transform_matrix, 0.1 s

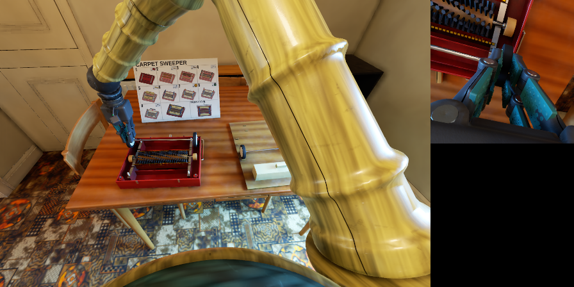R 701 246 900, 0 2 -100, 12 99 2, 12. Base. Head -8 44. Camera 131 -12 1371, 71 -11 -70, -15 -99 0
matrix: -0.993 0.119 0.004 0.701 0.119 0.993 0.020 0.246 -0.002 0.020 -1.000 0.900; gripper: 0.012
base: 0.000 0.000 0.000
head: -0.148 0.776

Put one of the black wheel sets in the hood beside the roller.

matrix: -0.993 0.120 0.005 0.701 0.120 0.993 0.015 0.246 -0.003 0.016 -1.000 0.890; gripper: 0.000
